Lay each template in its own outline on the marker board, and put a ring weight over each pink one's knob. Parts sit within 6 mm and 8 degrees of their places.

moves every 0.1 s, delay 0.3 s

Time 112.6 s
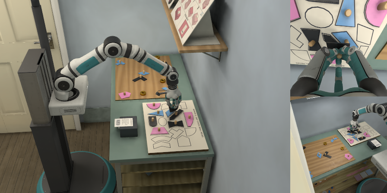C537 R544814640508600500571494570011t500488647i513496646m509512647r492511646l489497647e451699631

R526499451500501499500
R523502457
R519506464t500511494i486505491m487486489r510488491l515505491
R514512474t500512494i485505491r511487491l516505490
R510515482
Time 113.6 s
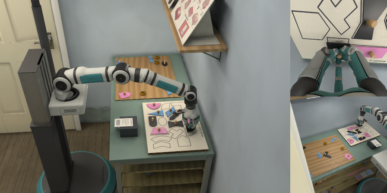C537 R567820601508600499572495570011t500489647i513496646m509512647r492511647l489497647e463730613

hold
hold
hold
R498498501
hold
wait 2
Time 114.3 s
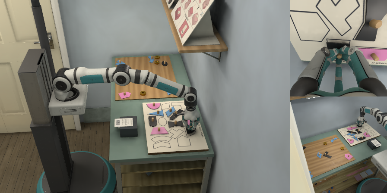C537 R567823601508600499572495569011t500489647i513496646m509512647r492511647l489497647e464732613

R499506500
R499511499500499500500t500509495i489504493m490489492r509490493l512504493
R498510499t500503499i496501498m496496498r503497498l504501498
R498505499t500499500i501500500m500501500r500501500l499500500
hold
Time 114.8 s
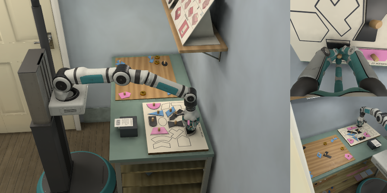C537 R567824601508600499572495570011t500489647i513496646m509512647r492511647l489497647e464732613

R499501500t500499499m500501499r500500499
R499501500i501500499m500500499r500500499l499500499
Rt500497500i503499500m502502500r498502500l497499500
Rt500492500i507497500m504505500r496506500l492497500
Rt500489500i511496501m506508500r494509500l490496500
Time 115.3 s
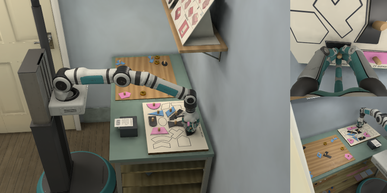C537 R567826601508600499571495570015t500487647i515496646m510514647r491513647l487496647e464734613

Ri508497501m504505500r496506500l492497500
Ri504499501m502502500r498503500
R498493500t500499500i499500500
R498486500i499500500
R499479500m499500500
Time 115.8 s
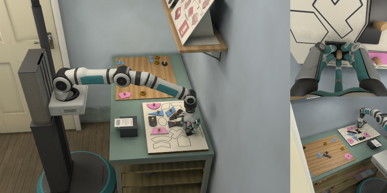C537 R567827601508600499571495570033t500476647i524492647m515520647r486520646l478493646e464735613

R499478500
R497479504
R493484510501501500500
R489489519
R485495527501502500500
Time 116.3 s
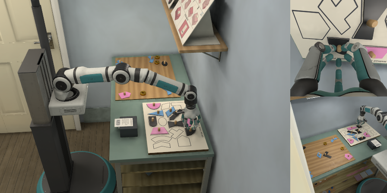C537 R567818601509600499571495570034t500475647i524492647m514520647r486520646l477492647e463730613

R481498536500503500500
R477499544500503500500
R475499548501502500500
R474499548501502500500
R474499548501503500500
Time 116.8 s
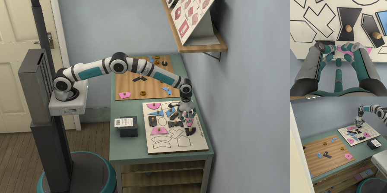C537 R559815615509600499574494567033t500475647i524492647m514520647r486520646l477492647e460716618

R475499548501503500500
R475499548501502501500
R475498548501502501500
R475498548501503500500
R474499548501503500500
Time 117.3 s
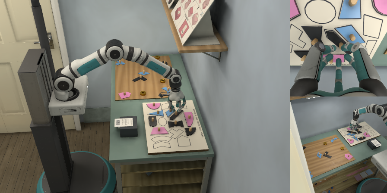C537 R546815642509600500577493564033t500475647i524492647m514520647r486520646l477492647e453702630

R474499548501502500500
R475499548501502501500
R476498548501503501500
R475499547501503500500
R474499547502502500500
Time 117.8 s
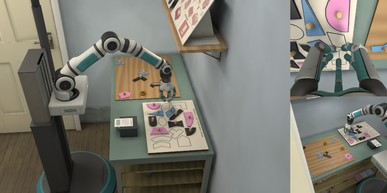C537 R533815668509600501580493560033t500475647i524492647m514520647r486520646l477492647e447696642

R474499548502502500500
R475498548501503500500
R475498548501503500500
R475499548501502501500
R475499547501502501500
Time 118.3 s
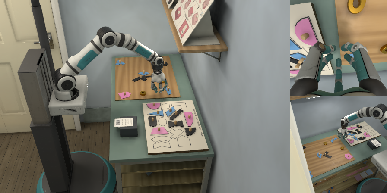C537 R519815695509600502583492556033t500475647i524492647m514520647r486520646l477492647e440694654

R475499547501503500500
R475499548501503500500
R474499548501502500500
R475498548502502500500
R475499547502503500500
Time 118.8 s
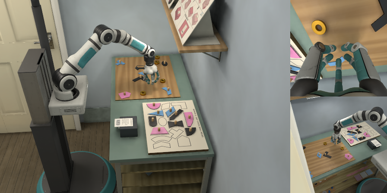C537 R506815721508600502585492551033t500475647i524492647m514520647r486520646l477492647e435695666

R475499547501503500500
R476499543501502500500
R480498537501502500500
R485500528501502501500
R489502520
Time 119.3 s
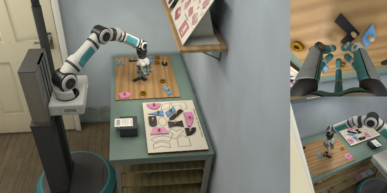C537 R493815747508600503588491547033t500475647i524492647m514520647r486520646l477492647e429701678

R493502511501501500500
R496500504
R499499500
hold
hold
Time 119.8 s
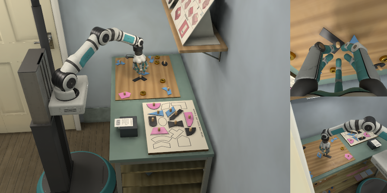C537 R487816759508600504589491544033t500475647i524492647m514520647r486520646l477492647e426707685

hold
hold
R499498498
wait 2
R500500498
R500504498
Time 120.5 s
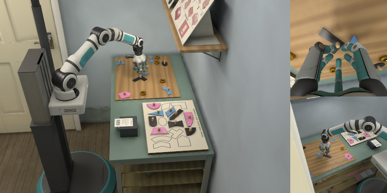C537 R487816759508600504589491544033t500475647i524492647m514520647r486520646l477492647e426707685

R500510498
R500516499
R500519499t500502500i498501500m499498500r501499500l502501500
R499519499t500505500i495502500m497495500r503496500l505502500
R499515499t500505500
R499510499t500505500i495502500m497495500r503496500l505502500
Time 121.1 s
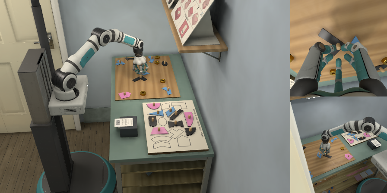C537 R487820759508600504589491544033t500475647i524492647m514520647r486520646l477492647e427709686

R499506499t500505500i495502500m497495500r503496500l505502500
R499502499t500505500i495501500m497495500r503496500l505502500
Rt500505500i495501500m496495500r503496500l506502500
Rt500505500i494502500m496495500r503496500l506502500
Rt500500499i494502500m499499499r503495500l506502500
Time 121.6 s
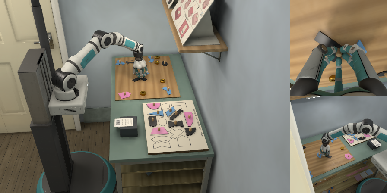C537 R487828759508600504589491544021t500482647i518494647m511515647r489516647l482495647e428714687

Rt500500499i499500499r503495499l501500499
Rt500509496i488504493m492489493r506491494l512503493
R499498499t500521488i472509479m482475480r515479481l528508479
R499488499t500523486i469510477m480473477r517477478l530510477
R500478498t500517490i477508484m485479484r513482485l523508484
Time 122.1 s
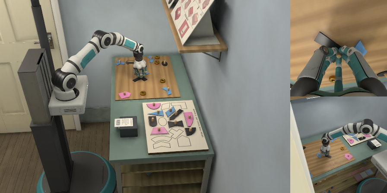C537 R487828759508600504589491544014t500485647i514495649m509512648r492511648l487496649e428713687

R504471493500501500500t500515491i480506486m488481486r511485488l521507486
R509471487500503500500t500513493i481506488m489483488r510487489l519506488
R516475480500505500500t500512493i483505489m490484489r510488490l518506489
R520482474500507500500t500512494i483505490m490485490r509488491l517505490
R526491466500508500500t500511494i484505490m491485490r509489491l516505490
